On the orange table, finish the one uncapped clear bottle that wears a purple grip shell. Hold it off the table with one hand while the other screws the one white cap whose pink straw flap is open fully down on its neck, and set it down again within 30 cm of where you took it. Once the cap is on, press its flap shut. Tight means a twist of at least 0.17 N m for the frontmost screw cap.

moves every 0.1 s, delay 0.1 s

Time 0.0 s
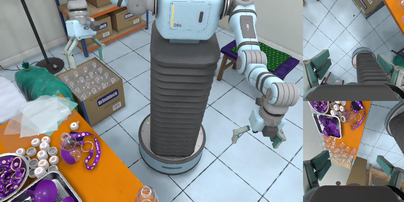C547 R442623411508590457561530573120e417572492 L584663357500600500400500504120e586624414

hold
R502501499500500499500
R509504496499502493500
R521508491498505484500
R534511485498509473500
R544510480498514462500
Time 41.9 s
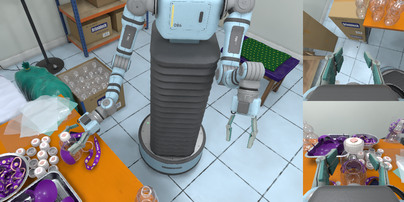C547 R409705383429526435432500574091e460672477 L573663361492582443416525548060e579658437

R516491516502500498500
R520485519505500495500
R520482519507500492500
R519482517508500491500
R515485513507500492500
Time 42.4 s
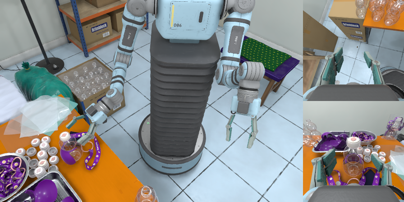C547 R418699392431535437432500574096e461673488 L573663361492582443416525548060e579658437

R511488509506500494500
R506493505504500497500
hold
hold
hold
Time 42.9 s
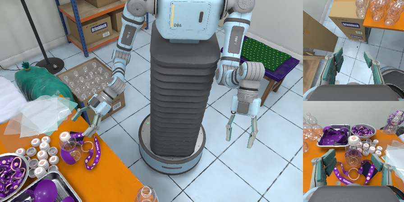C547 R423694396435547440432499573096e459673490 L573663361492582443416525548060e579658437

hold
hold
hold
hold
hold
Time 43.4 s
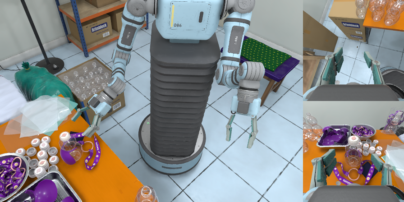C547 R423694396435547440432499573096e459673490 L573663361492582443416525548060e579658437

hold
hold
hold
hold
hold
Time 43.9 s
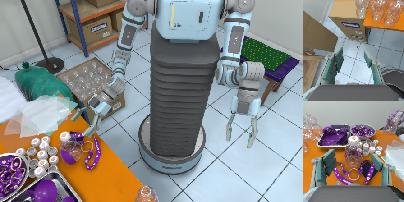C547 R423694396435547440432499573096e459673490 L573663361492582443416525548060e579658437

done
